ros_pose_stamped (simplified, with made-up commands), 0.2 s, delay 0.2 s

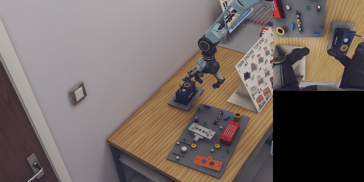R 659 -49 164, 5 -1 -100, 99 15 5, 57, tips 0 -41 164, 30 123 158, 0 39 167, -30 123 158. Camera -174 1180 1424, 58 -50 -65, -73 -66 -14
pose: {position: {x: 0.6593, y: -0.0486, z: 0.1636}, orientation: {x: 0.653, y: 0.757, z: 0.011, w: 0.024}}
gripper: {position: 0.0569}
thumb: {thumb_x: 0.0000, thumb_y: -0.0410, thumb_z: 0.1643}
index: {index_x: 0.0303, index_y: 0.1232, index_z: 0.1584}
middle: {middle_x: 0.0000, middle_y: 0.0392, middle_z: 0.1665}
ring: {ring_x: -0.0303, ring_y: 0.1232, ring_z: 0.1584}

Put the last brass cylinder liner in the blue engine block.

pose: {position: {x: 0.5413, y: -0.0431, z: 0.1291}, orientation: {x: 0.658, y: 0.753, z: 0.011, w: 0.017}}
gripper: {position: 0.0564}
thumb: {thumb_x: 0.0000, thumb_y: -0.0408, thumb_z: 0.1648}
index: {index_x: 0.0303, index_y: 0.1252, index_z: 0.1564}
middle: {middle_x: 0.0000, middle_y: 0.0390, middle_z: 0.1666}
ring: {ring_x: -0.0303, ring_y: 0.1252, ring_z: 0.1564}
